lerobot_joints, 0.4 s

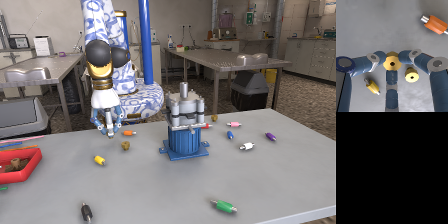R joints 26 22 19 126 -13 33 -64, 417 -57 851, 0 0 -100, 38 92 0, 21, tips 0 -18 146, 16 9 146, -16 9 146. Torso joints 495. Base. Camera 1085 -8 1160, -91 21 -36, 23 97 -3
{"j1.pos": 25.6, "j2.pos": 22.4, "j3.pos": 18.9, "j4.pos": 125.9, "j5.pos": -13.2, "j6.pos": 33.5, "j7.pos": -64.4, "grip.pos": 15, "thumb_x.pos": 0.0, "thumb_y.pos": -18.0, "thumb_z.pos": 145.9, "index_x.pos": 16.2, "index_y.pos": 9.4, "index_z.pos": 145.9, "middle_x.pos": -16.0, "middle_y.pos": 8.9, "middle_z.pos": 145.5, "t1.pos": 494.6, "forward.pos": 0.0, "left.pos": 0.0, "turn_left.pos": 0.0}

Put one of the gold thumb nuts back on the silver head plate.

{"j1.pos": 24.6, "j2.pos": 11.9, "j3.pos": 23.7, "j4.pos": 118.9, "j5.pos": -6.4, "j6.pos": 50.8, "j7.pos": -65.1, "grip.pos": 4, "thumb_x.pos": 0.0, "thumb_y.pos": -5.9, "thumb_z.pos": 140.8, "index_x.pos": 1.2, "index_y.pos": 0.4, "index_z.pos": 137.9, "middle_x.pos": -0.9, "middle_y.pos": 0.9, "middle_z.pos": 137.8, "t1.pos": 494.7, "forward.pos": 0.1, "left.pos": 0.0, "turn_left.pos": 0.0}
